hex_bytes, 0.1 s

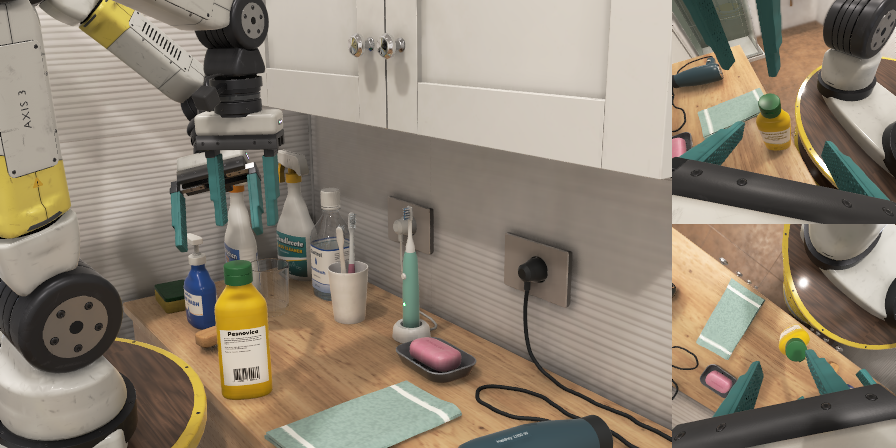R -134 270 1026, 1 100 0, -99 1 15, 61. L -191 322 1121, 11 70 -71, -98 21 5, 110. Camera 549, -1 27 96, 100 4 0

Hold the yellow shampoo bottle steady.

7F08418468067FF74770E79B7E087982A8A3752000
